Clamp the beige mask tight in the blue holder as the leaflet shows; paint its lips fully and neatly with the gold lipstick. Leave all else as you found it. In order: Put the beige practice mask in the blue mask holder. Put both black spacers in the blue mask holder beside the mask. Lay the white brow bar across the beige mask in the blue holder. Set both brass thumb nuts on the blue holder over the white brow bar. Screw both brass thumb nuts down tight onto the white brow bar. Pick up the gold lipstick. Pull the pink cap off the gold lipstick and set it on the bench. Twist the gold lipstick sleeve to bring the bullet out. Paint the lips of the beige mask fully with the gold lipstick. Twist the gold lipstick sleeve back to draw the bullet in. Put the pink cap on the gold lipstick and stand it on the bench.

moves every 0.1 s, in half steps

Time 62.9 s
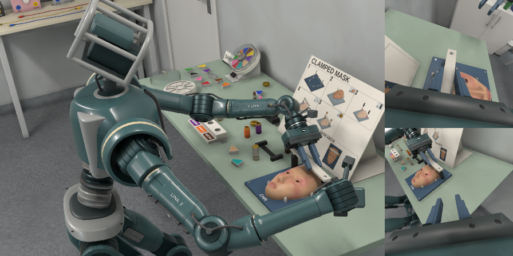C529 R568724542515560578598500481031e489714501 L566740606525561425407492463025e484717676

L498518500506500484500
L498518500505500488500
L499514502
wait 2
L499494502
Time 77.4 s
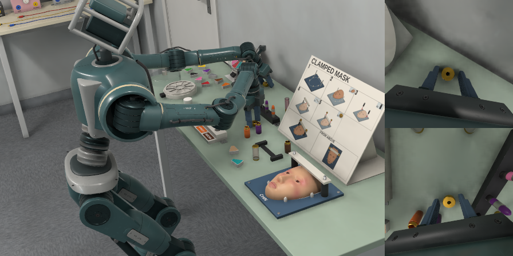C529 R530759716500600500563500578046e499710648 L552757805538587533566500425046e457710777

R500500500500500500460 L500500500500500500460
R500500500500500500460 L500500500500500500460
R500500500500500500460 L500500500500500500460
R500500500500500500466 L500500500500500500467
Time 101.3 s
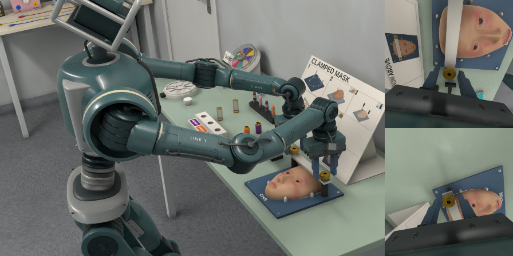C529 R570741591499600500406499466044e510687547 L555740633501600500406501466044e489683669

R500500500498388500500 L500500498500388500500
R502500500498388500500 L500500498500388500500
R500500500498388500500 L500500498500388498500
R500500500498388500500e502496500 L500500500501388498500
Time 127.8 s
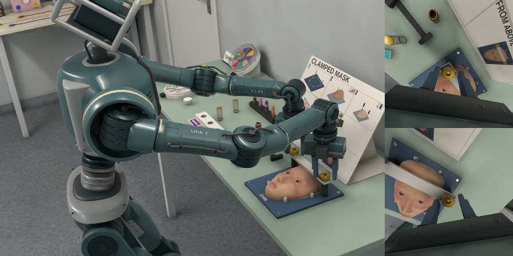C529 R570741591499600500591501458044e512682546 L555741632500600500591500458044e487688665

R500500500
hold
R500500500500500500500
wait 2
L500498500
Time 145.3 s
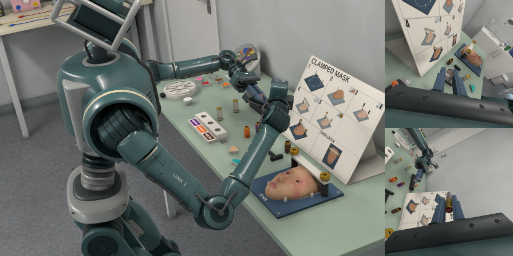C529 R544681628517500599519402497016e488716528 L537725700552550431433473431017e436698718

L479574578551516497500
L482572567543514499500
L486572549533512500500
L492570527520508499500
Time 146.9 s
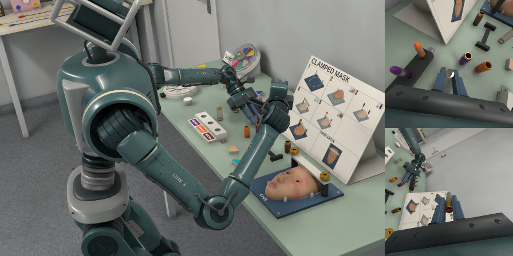C529 R544681628517500599519402497016e488716528 L533755715546572447425500434021e440700715

hold
hold
hold
hold
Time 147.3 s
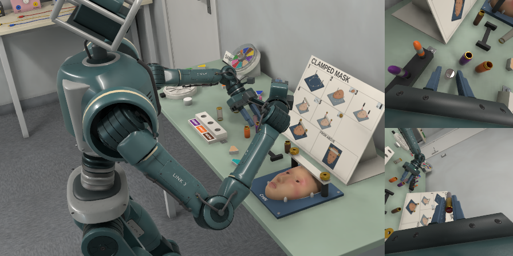C529 R544681628517500599519402497016e488716528 L533755715546572447425500434036e440700715

R499494496502498522500 L495486505
R499486490507496558500 L486462516
R498478486511496584500 L478438526
R496476484513494592500 L472422534
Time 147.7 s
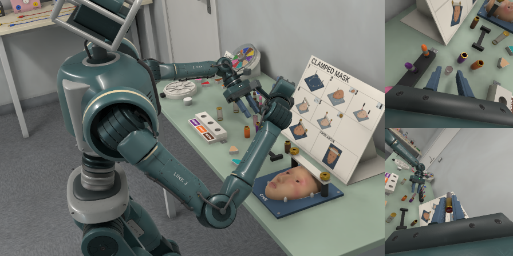C529 R544677626514501599561421492016e489714527 L530745719546572448425500434036e436697718

R496476484513494592500 L477412524e472468526
R496476484512494594500 L488406503496504499500
R498476484509494593500 L502412468489510499500
R498478484507494593500 L513420439483518496500
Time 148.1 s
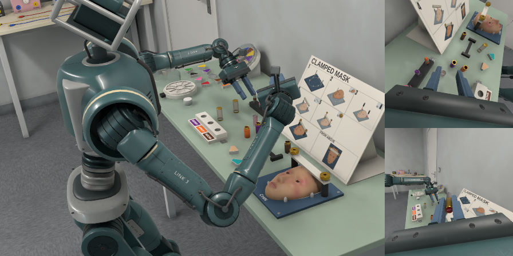C529 R543672622509501600597479491016e491712525 L528726717544569442421498438036e432690723

R498478484508494595500 L519428421478522495500
R496478484507494593500 L520432416476522494500
R498476484505494594500e510486489 L519430415476522494500
R496476484503494594500 L519428415478524493500
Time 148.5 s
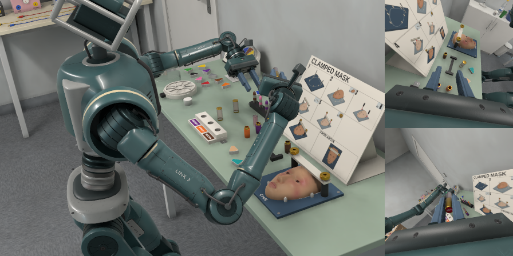C529 R542666619504500600588547496016e494708522 L532711699535555424412492454036e439691720

R498478499503496586500 L520430416478522493500
R498482523504496571500 L518430417475520492500
R499488535502498549500 L518430419475520492500
R499494527500498523500 L518430419475522492500
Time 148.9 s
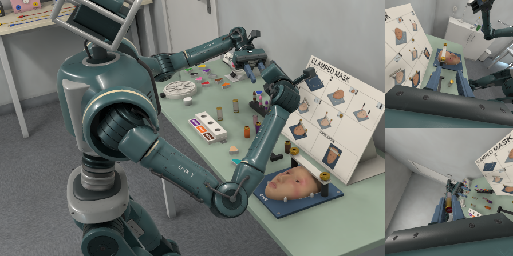C529 R542663623502500600558582499016e497705523 L535695681524539411405491470036e449692716

R501498510 L518430419475520492500
R499500502500500500500 L517428419475518492500
L517428419475518492500
L517430421475518492500
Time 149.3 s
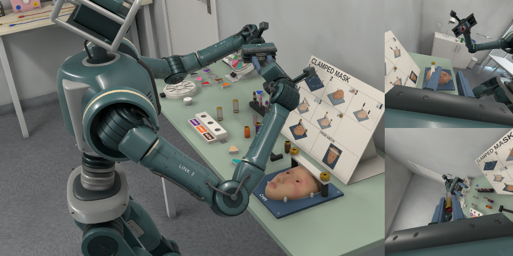C529 R542663624502500600557582499016e498704524 L539680663512521403401493486036e460692708

L517430421475518490500
L517428419475518490500
R500500500 L514436418477516491500
L510450411482512494500
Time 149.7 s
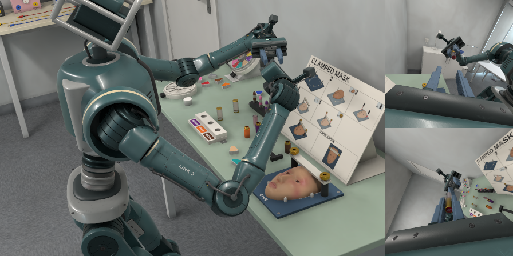C529 R542663624502500600557582499016e498704524 L542665646500503400400499500036e471691698

L506470426489506497500
L501488456
L501500487
L501502498
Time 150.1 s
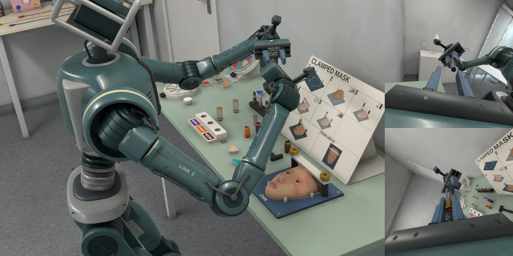C529 R542663624502500600557582499016e498704524 L542663637498500400400499502036e474692694

hold
L500500500
hold
hold
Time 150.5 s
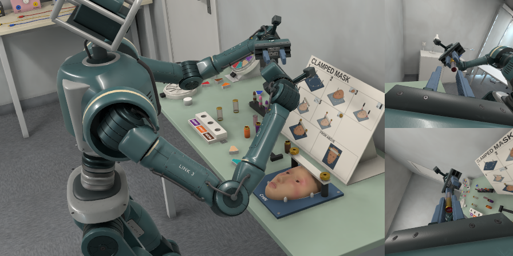C529 R542663624502500600557582499016e498704524 L543663637498500400400499502036e474692693

hold
hold
L488498485502504500500
L478496469502506500500
L483496465502504500500
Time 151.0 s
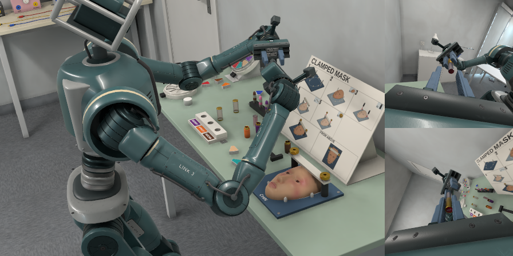C529 R542663624502500600557582499016e498704524 L540662634496501400400500504036e474693693

L491498471
L497500480500502500500
L498500486
hold
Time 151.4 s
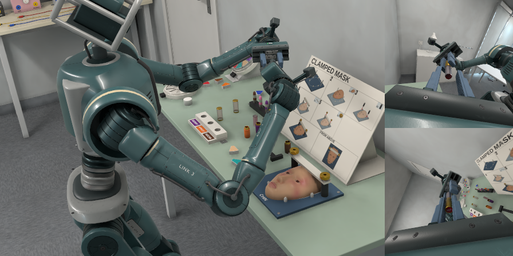C529 R542663624502500600557582499016e498704524 L539662629495501400400500505036e474694692

L500500498
hold
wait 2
L500500500500500500473
hold
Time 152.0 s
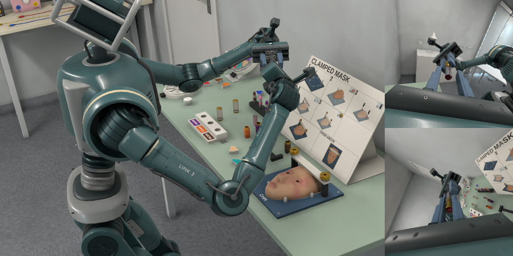C529 R542663624502500600557582499016e498704524 L539662629495501400400500505032e474694692

hold
hold
hold
hold
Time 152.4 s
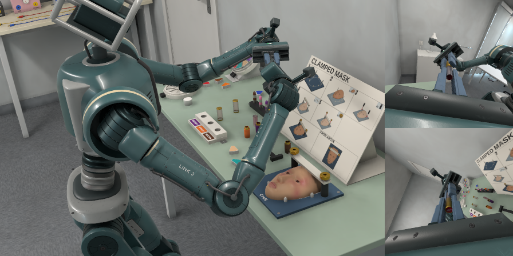C529 R542663624502500600558582499016e498704524 L539662629495501400400500505014e474694692

R502500500500500477500 L498500499502500524500
R502498500500500434500 L498500499502500565494
R500498500498500403500 L498500500504500596500
R498498500499500393500 L498500500504500606500
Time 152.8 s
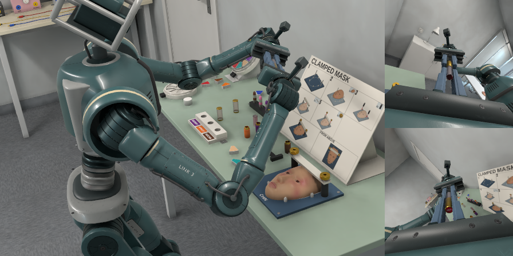C529 R542663624503500600590543498016e497705525 L539662629495501400413450503013e473693694

R498498500499498393500 L498500500505500608500
R496498501498498395500e496510517 L500500500506498606500
R496498501498498395500 L500502500506498606500
R494500501499498393500 L500504500507498608500
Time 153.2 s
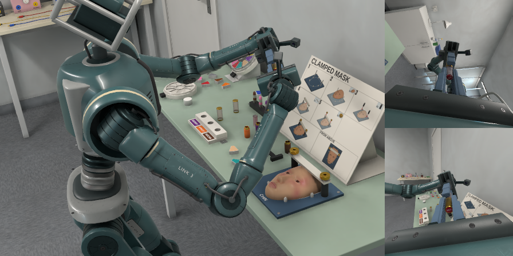C529 R541663624502500600597475498016e496707528 L539662629495501400465406501013e473689698

R494498501499498393500 L500504500507498608500
R494498500499498393500 L502506500507498608500
R496498499497498391500 L502506500509498607500
R496496501497498393500e499506513 L502508501509500607500
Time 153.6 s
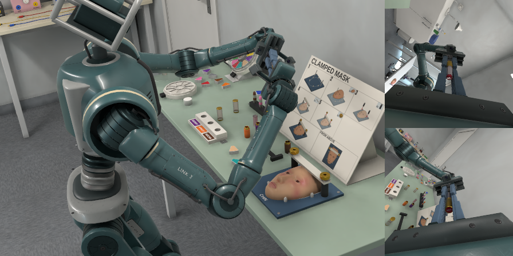C529 R541664624503500600541409499016e495708529 L539661629495499400552415498013e472685701

R496496501497498391500 L500508502511500607500
R498496500497498393500 L500510500510500605500
R498496499500498418500 L500510500509500584500
R500496498500498461500 L498512500508502541500
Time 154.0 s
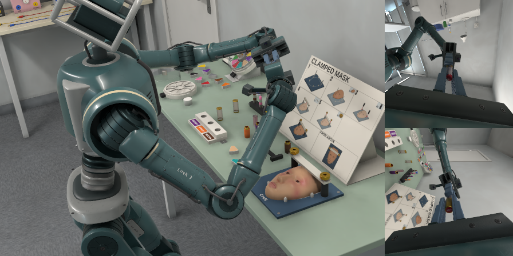C529 R540664624503501600479402502016e495710530 L539661629496499400592462496013e471680704

R500494500
hold
R500494500502498500500
hold
L498512499
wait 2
L498512499504502499513
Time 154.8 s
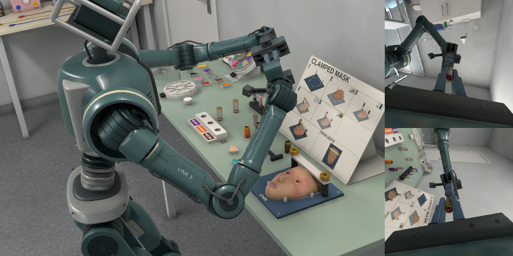C529 R540664624502501600474403502016e495709530 L539661629496500400594466496013e471680705

hold
hold
hold
R500504494 L500500508
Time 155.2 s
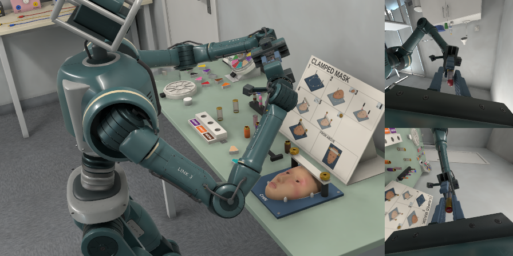C529 R540663624502500600474403500016e495709530 L539662629495501400594466495026e471680705

R501500481502500500500 L500500523
R501500471 L500500539
R500500467 L500500548
R501500471 L499518535506500482500
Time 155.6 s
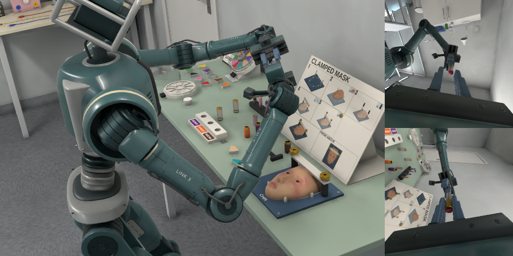C529 R540663619502499600474404500016e494710527 L539662636495501400594466495026e470679706

L498548500514502449500
L499572473520502427500
L501578465522504418500
R497512497494506516500 L500578467524506417500
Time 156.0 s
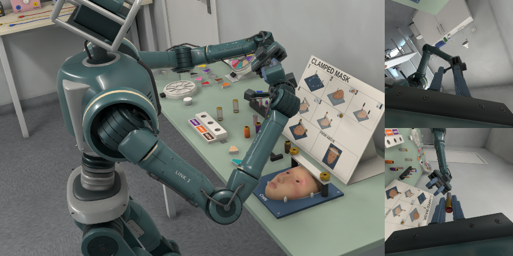C529 R540663617502499600474403500016e494710526 L539674634498514401573433489026e468683706

R491536490483516546500e488500468 L500576469524508417500
R486554485476522566500 L500576469525512419500
R486560485475526570500 L498576469527516421500
R486560485475530570500 L500576469530520422500
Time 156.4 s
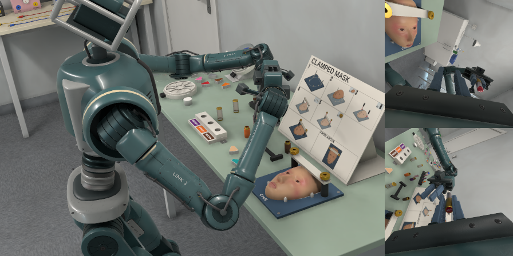C529 R538673614513518597517403516016e491709517 L539693626506534406513406467026e467688705

R485560483477534570500 L500576469530524422500
R485558481480538569500 L500576469530526424500
R485560481480544569500 L499576471531530426500
R485558483481548565500 L499576471533534428500
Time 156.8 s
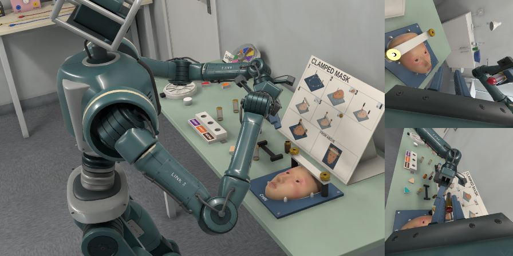C529 R535686611524544587567428518016e490708513 L539709620512549414455426451026e466693702

R485556483484552560500e497510513 L501574471534536429500
R485558481486556559500 L500576469534538431500
R484556479487560555500 L499574471535542435500
R484556479490562550500 L500578475533540442500
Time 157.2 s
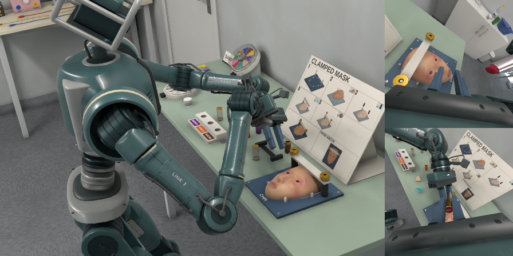C529 R532699606533565568592463490016e490710516 L540726613518563424414473457026e468697698

R482556480492566548500 L500586477529534451500
R484556479492570543500 L498572486519522468500
R482556480491572539500e505506526 L499540494509510485500
R480554478492572533500e519484503 L500514500
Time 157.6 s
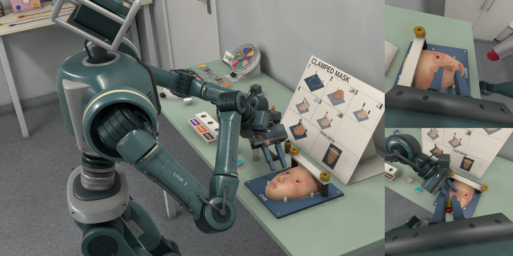C529 R528711602539581544582491444016e489713522 L540740610522568431404502471026e468701694

R481554476493574529500e530470495
R484560477494570526500e524474496
R485572483495562522500e512486499
R489564488498544515500e505492497
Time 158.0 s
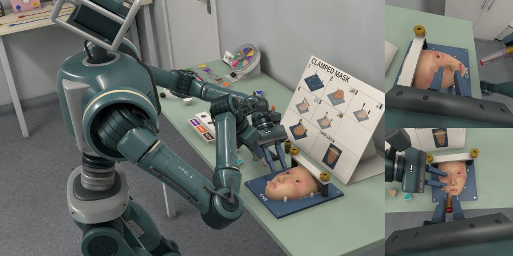C529 R524725597540590518545498410016e493709521 L540741610522569431404502471026e468701694

R494538493500520506500e504492493
R500514498e504492493
hold
hold
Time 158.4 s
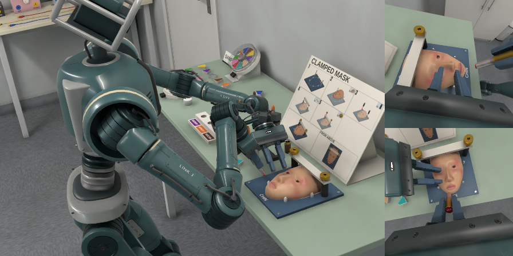C529 R524730596539591514536499407016e494707520 L540741610522568431404501471026e468701694

hold
R498500500
hold
R500500500
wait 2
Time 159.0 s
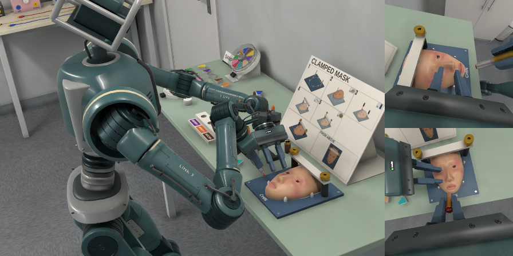C529 R523730596539591514536499407016e494707520 L540741610522569431404501471026e468701694

R508512500e504490493 L505510505
R516526500e509482485 L511520510
R522532498 L510522508
R520530497 L505518503
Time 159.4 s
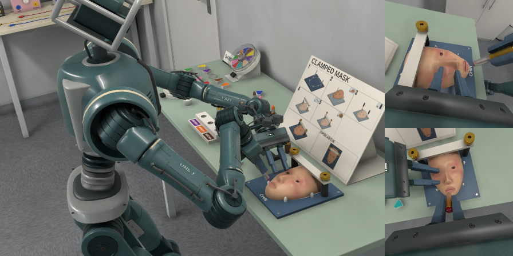C529 R527735596539591514536499407016e495705518 L542744611522568431404501471026e468702693

R515524500 L502512500
R511516501 L500510500
R507510502
R504506501 L498508500
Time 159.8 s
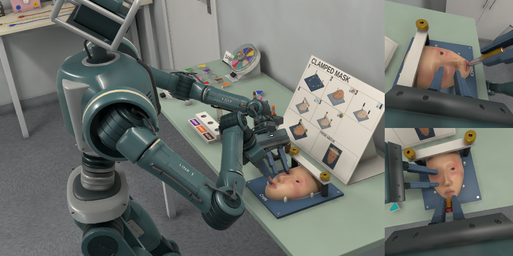C529 R529738596539591514536499407016e494706518 L542745611523568430404502471026e467702692

R504504501
hold
hold
R501502506
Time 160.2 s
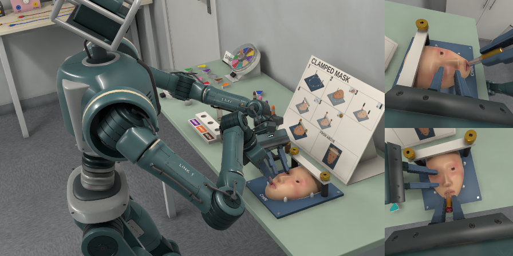C529 R529738596539591514536499407016e494706518 L542745612523568430404502470026e467702692

R498502509
R497502513
R497504513
R501502504
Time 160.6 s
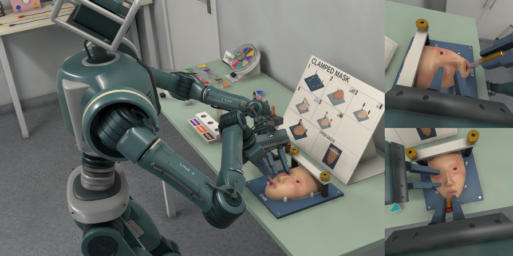C529 R529738598539591514536499407016e494706520 L542745612523568430404502470027e467702692

R503500495
R504502491
R505502488
R505504488
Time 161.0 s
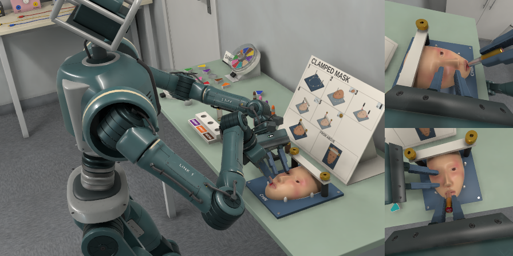C529 R529738596539591515536500407016e494706518 L542745612523568430404502470026e467702692

R506504490
R507504488
R508504490
R503502497
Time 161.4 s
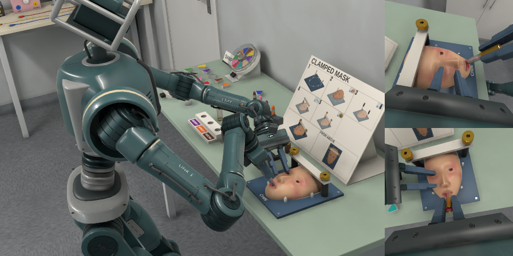C529 R530738595538591515536500407016e494706516 L542745612523568430404502470027e467702692

R499500504
R497498505
R494492501
R487482499
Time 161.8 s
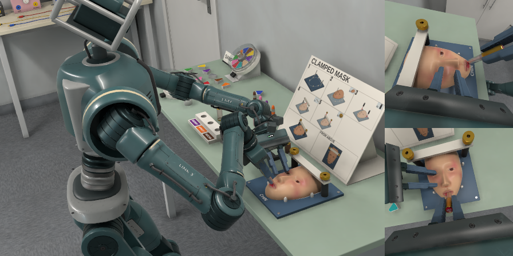C529 R529738595539591514536499407016e494706517 L542745612523568430404502470026e467702692

R481474499
R478470504
R475468506e517484508
R481478507e520478505
